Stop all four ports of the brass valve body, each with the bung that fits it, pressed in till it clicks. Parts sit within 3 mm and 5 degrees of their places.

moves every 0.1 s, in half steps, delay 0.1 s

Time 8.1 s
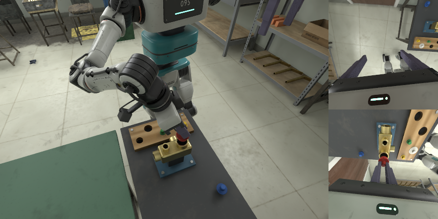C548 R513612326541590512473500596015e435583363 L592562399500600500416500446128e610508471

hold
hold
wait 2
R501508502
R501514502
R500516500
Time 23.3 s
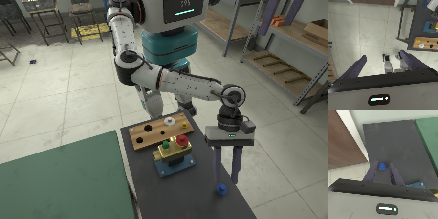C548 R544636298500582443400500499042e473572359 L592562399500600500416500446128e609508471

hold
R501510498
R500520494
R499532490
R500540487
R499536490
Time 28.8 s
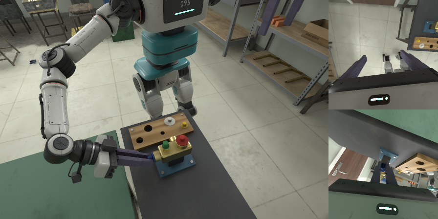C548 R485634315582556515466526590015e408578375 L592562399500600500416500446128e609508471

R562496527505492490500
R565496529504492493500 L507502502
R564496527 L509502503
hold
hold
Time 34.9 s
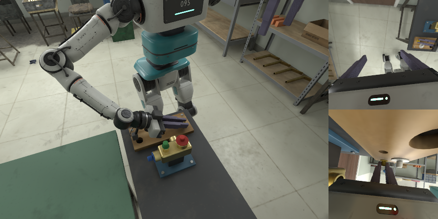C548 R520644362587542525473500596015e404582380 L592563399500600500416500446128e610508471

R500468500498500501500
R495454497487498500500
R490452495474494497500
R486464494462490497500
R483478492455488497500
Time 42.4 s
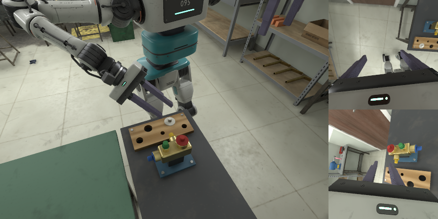C548 R499605345575564483434571475042e388545397 L592563399500600500416500446128e610508471

hold
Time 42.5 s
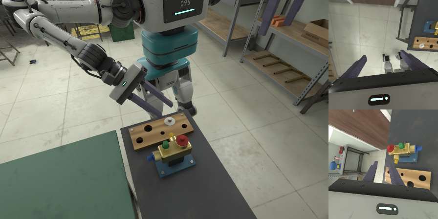C548 R499605345575564483434571475042e388545397 L592563399500600500416500446128e610508471

hold
hold
hold
hold
hold
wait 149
done
